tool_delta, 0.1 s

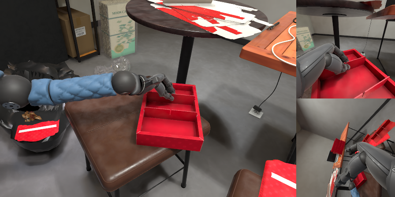R -222 44 86, 50 -14 86, 85 28 -45, 96, tips 17 -13 122, 29 106 124, 6 107 125, -18 107 121. L 102 441 565, 65 76 0, -20 17 -96, 0, tips 17 -39 124, 24 -56 125, 6 -53 125, -13 -49 121. Camera 975, 3 63 78, 100 -4 0

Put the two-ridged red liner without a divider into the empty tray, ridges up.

R500500500500500500500 L500500500500499500501t500500500i500498500m500498500r500497500
